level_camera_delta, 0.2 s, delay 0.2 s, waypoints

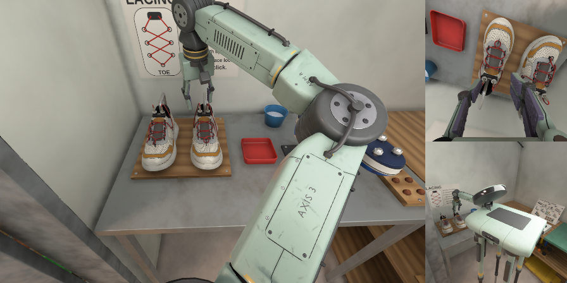R -43 297 542, 0 98 21, -95 6 -31, 57. Base. Head -17 41. Camera 522, 0 66 75, 100 0 0

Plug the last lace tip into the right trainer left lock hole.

R506535426546525513513 B500500500 E502500
